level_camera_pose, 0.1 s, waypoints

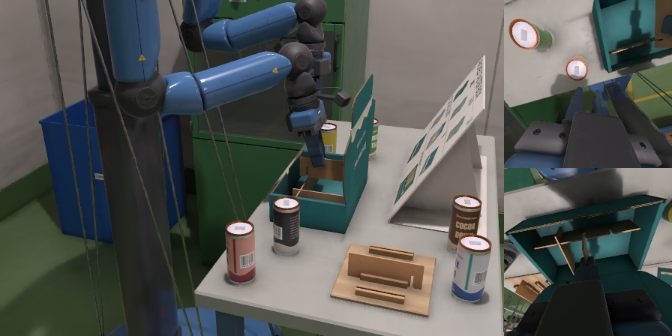R 134 496 1109, 24 97 -9, 36 0 93, 2. L 133 436 1313, 1 100 -6, -74 -3 -67, 22. Base. Camera 1447, -1 42 91, 100 2 0
R534624527524597491536500593002 L533609578501600494426497433022 B500500500

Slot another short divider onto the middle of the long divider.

R533627527524597491536499593000
